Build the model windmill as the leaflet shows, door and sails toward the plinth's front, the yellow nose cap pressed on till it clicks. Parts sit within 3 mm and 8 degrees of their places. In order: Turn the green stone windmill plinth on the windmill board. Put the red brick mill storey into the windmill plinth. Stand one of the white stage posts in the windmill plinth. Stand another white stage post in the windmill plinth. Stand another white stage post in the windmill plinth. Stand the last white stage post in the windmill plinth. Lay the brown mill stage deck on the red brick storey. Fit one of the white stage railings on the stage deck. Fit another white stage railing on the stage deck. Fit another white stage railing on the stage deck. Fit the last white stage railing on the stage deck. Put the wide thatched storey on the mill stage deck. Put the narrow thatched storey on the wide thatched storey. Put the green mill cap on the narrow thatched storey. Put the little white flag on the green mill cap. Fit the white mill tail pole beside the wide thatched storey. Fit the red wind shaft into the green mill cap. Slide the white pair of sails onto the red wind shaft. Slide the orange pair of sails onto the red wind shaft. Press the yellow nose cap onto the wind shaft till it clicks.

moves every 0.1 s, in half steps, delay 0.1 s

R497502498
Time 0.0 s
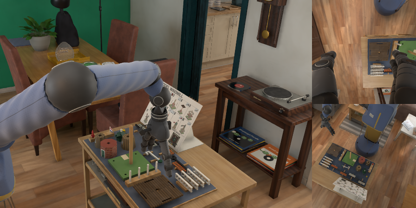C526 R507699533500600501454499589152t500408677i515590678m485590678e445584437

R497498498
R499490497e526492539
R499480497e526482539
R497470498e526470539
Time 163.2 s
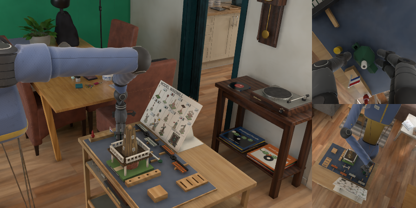C526 R457773694499600501504501400071t500452676i515546678m485546678e482625607

Rt500505500i500495500m500495500
Rt500505500i500495500
Rt500505500i500495500m500495500
Rt500499500i500495500m500496500
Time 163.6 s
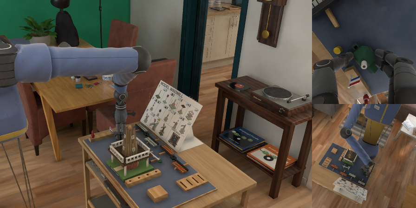C526 R457773694499600501504501400058t500459676i515540678m485539678e482625607

Rt500501500i500500501m500500501
Rt500506499i500497499m500497499
Rt500512498i500494499m500494499
Rt500515497i500490498m500490498
Rm500489498
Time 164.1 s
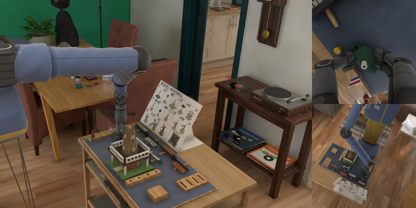C526 R457773694499600501504501400055t500461676i515537678m485538678e482625607

R497484501t500514497i500489498m500488498
R498468499
R499446495m500488498
R499428486
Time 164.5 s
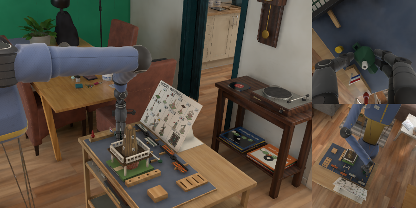C526 R457770694499600501504501400053t500462676i515536678m485538678e482623607

R508418460500502500500
R515414437500506500500
R519412423499508502500e548438428
R520414416497508501500e545436425
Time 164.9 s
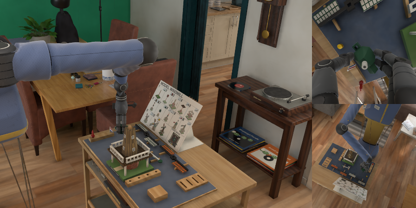C526 R459754687500600502502502400053t500462676i515536678m485538678e490611597

R520414416497508501500e541438420
R519412418497506501500
R519412418497506501500
R517414417497508501500
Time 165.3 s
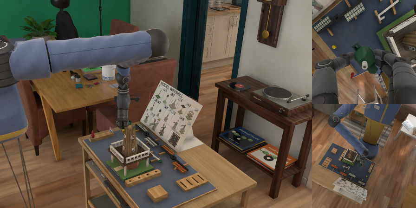C526 R463735669500600502496502400053t500462676i515536678m485538678e499597579

R520414416497508501500
R520414416499506502500
R519416414497508501500e516444404
R520420412497508501500e510448406
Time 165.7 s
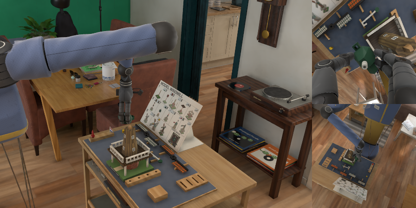C526 R468717651500600502491502400053t500462676i515536678m485538678e505585559

R520436409497506501500e510460398
R521454407496506502500e509478400
R516486430e508496425
R509510461497502501500
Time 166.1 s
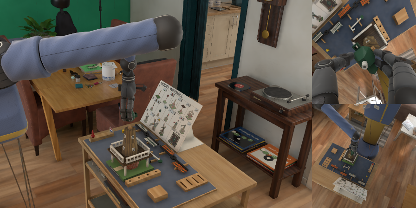C526 R473704631500600502486502401053t500462676i515536678m485538678e507576537

R501522487
R498518499
R496508502
hold
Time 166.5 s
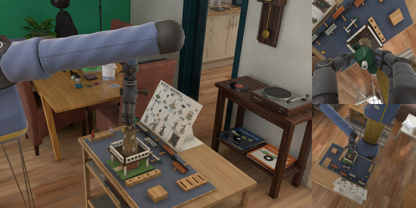C526 R474707626499600501485501401053t500462676i515536678m485538678e508578533

hold
hold
R496502500
R497506501
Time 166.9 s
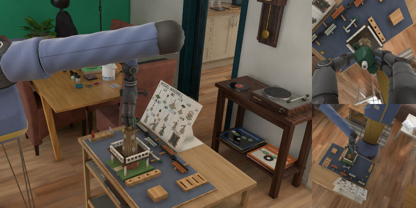C526 R474708626499600501485501401053t500462676i515536678m485538678e508578533

R497510501500498500500
R497514501
R496518500500498500500
R496520500
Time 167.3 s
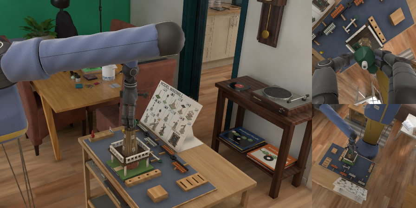C526 R474710626499600501486501401053t500462676i515536678m485538678e508580533

R497516501
R497512501
R496506500
hold
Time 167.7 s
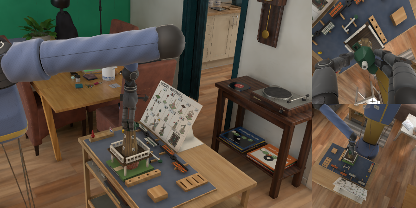C526 R474715626499600501487500401053t500462676i515536678m485538678e509582534

hold
Rt500511498i500493499m500491498
Rt500504500i500497500m500497500
Rt500499500i500501500m500501500
Rt500498500i500502500m500502500
Rt500497500i500504500m500503500
Rt500496500i500504500m500504500
Rt500493500i500509500m500507500
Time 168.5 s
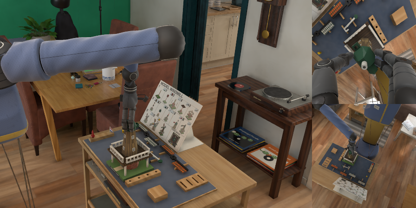C526 R474715626499600501487500401058t500459677i515539678m485540678e509583534

Ri500507500
Rm500504500
hold
R497496501
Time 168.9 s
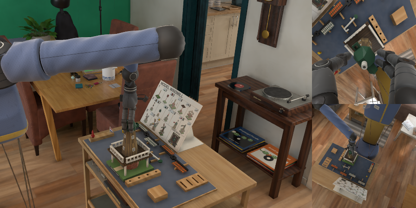C526 R474715626499600501487501401071t500452677i515546678m485546678e509583534

R497488501
R497476501
R497458501e496476491
R496444500e495466485
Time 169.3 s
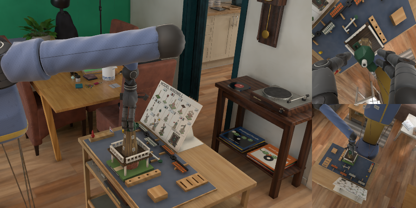C526 R474712626499600501486501401071t500452677i515546678m485546678e509582534

R495438501e495462481
R495440501
R497454501
R497472501
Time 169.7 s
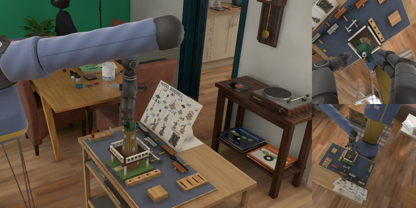C526 R474699626499600501487501401072t500452677i515546678m485546678e507573531

R499486502500502500500
hold
hold
hold
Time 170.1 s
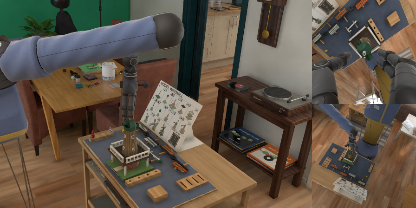C526 R474697626499600501486501401072t500452677i515546678m485546678e507572530

R481494508502504501500t500508500i500492500m500492500
R463490519503508502500t500512500i500488500m500488500
R437488535507516504500t500512500i500488500m500488500
R419490549509522508500t500512500i500488500m500488500e501512529
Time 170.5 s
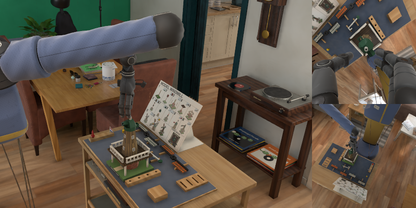C526 R470696629498600503481502402056t500460677i515539678m485539678e507572532

R425508562513526510500t500512500i500488500m500488500e503526534
R441530574512528512500t500512500i500488500m500488500e507548539
R460558581512528514500t500511500i500488500m500488500e508570540
R473576587513528513500t500507498i500494499m500494499
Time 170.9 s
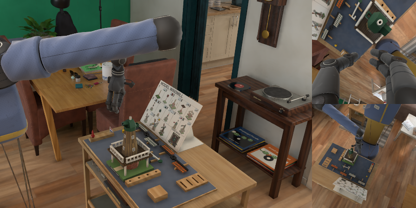C526 R455700643492599511462507408028t500474677i515525678m485525678e507577541

R480582588513528513500t500503500i500497500m500497500
R479582590512528514500t500506498i500495498m500495498
R479582590512528514500t500514495i500489496m500489496
R480584588512528514500t500502500i500498500m500498500e495592539
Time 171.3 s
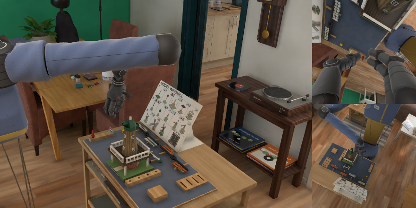C526 R451718663485597521443508418015t500481675i515519677m485519677e508594552

R480584588511528516500t500506498i500495499m500495499
R481582589511528516500t500492504i500505503m500505503
R481584589511528516500
R480582588510528515500
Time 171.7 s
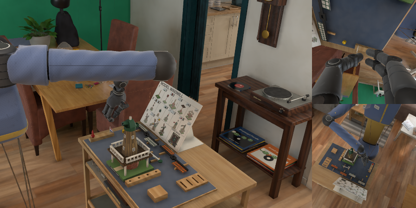C526 R447736682478593530427505432008t500485675i515515677m485515677e505614562

R480582579508524514500e476592532
R485578568508520514500t500499500m500501500e476580528
R491564541506514509500
R498546515
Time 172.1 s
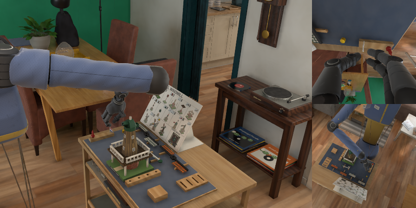C526 R443753698473589537417498445015t500480677i515518678m485518678e500632571

R500524500
hold
hold
R497498501
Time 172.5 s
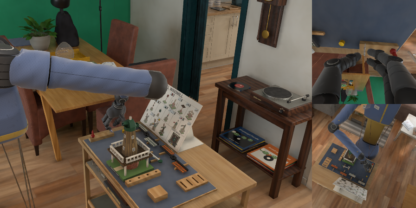C526 R443758698474588539416499446016t500480677i515518678m485519678e499637571

R497500501
R497508501500496500500
R497518501500492500500
R497526501501494498500
R497528501501496498500
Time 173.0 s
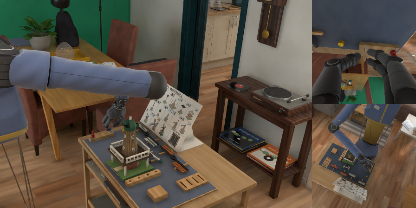C526 R443760698473588538418499443016t500480677i515518678m485519678e498638572

R498522499
R497512501
R496504500
hold
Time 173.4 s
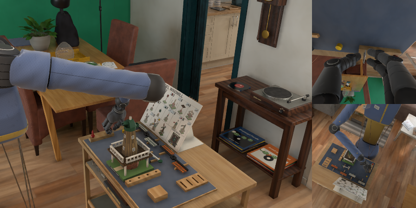C526 R443765699472588538419499442016t500480677i515518678m485519678e497641572

hold
hold
Rt500505500i500494500m500495500
hold
Rt500505500m500495500
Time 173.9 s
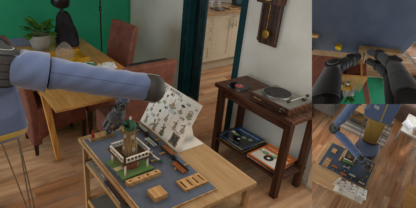C526 R443765698472588538419500442012t500482677i515516679m485517678e497641572

Rt500505500i500494500m500494500
Rt500505500i500494500m500494500
Rt500505500i500494500m500494500
R497492501t500502499i500498499m500498499
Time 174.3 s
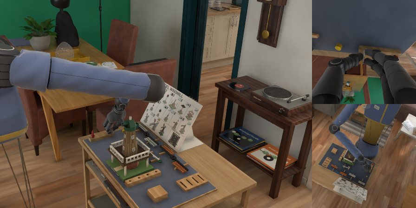C526 R443765698472588538419500442000t500488677i515510679m485511679e497641572

R497484501t500507496i500495497m500495497
R497466501t500512493i500491495m500491495
R497446501t500513493i500490495m500490495
R506430487e516456484
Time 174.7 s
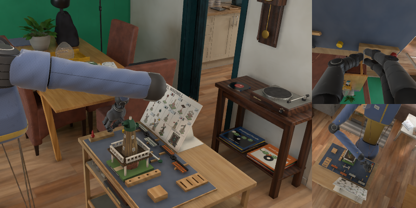C526 R443762698472588538419500442000t500489676i515509678m485510678e498640572

R516420463t500512495i500490496e526444460
R526416438497498501500
R533414422
R538416413497498501500
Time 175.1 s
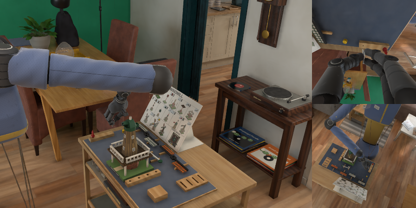C526 R447744689473589537419500442000t500489676i515509678m485509677e503628563

R538418411497498501500e527438409
R538418411496498502500
R537416412496496502500
R538418411
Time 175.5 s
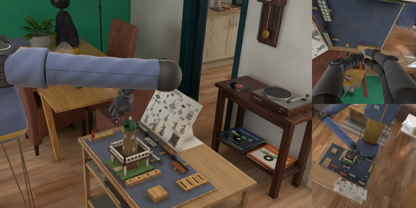C526 R456726670472589537419499441000t500489676i515509678m485509677e509615543

R538416411495498501500
R538416411495498501500
R539416412e496442402
R538418411496496502500
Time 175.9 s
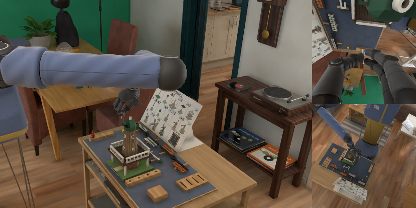C526 R465708650472589535420498440000t500489676i515509678m485509677e511604521

R538416411
R538418413495498501500
R538420413e479460410
R529440429497498501500e480470425
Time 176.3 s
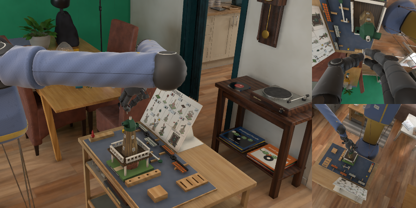C526 R474691631471590533421496439000t500489676i515509678m485509677e508594499

R517474452497496501500e488486451
R510502476
R504516493
R500514500
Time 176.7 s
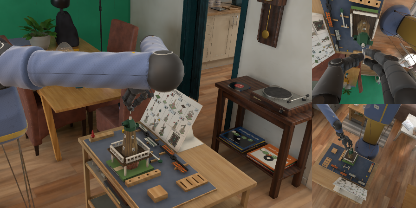C526 R478687621470590532422496438000t500489676i515509678m485509677e505590488

R496506500
hold
hold
hold
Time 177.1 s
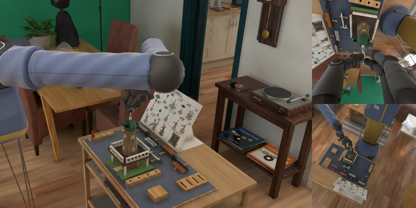C526 R478688621470590531422495438000t500489676i515509678m485509677e505591488

R497502501497502501500
R499506502495504504500
R498506503
R495504504
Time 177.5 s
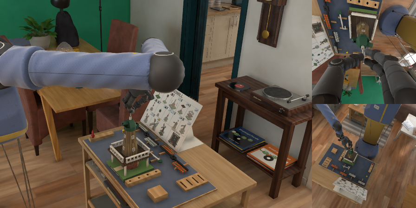C526 R478689621469590530421493439000t500489676i515509678m485509677e506591489

R493502503
R492500502
R493502503
R496504502
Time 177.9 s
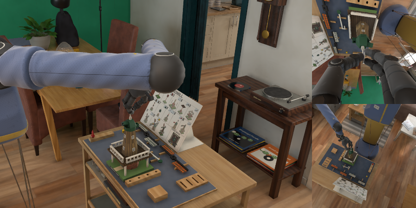C526 R477691622469590530421493439000t500489676i515509678m485509677e506592489

R497508501
R497510501
R497510501
R496508500
